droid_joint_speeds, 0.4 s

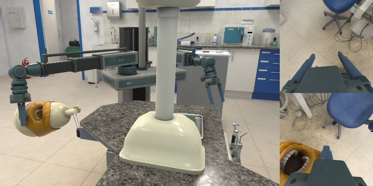R joints 71 153 151 15 -83 -65, 347 -845 743, 29 -4 -96, -12 -99 0, 0. L joints 0 4 15 0 -65 0, 570 171 755, 42 1 -91, 0 -100 -1, 80. Torso joints 482. Camera 1397 -810 1160, -84 46 -28, 48 88 0

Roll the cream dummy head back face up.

[0.25, -0.039, -0.039, 0.65, 0.13, -0.33, 1.00, 0.00, -0.001, -0.001, 0.00, 0.00, 0.00, 0.00, 0.000]
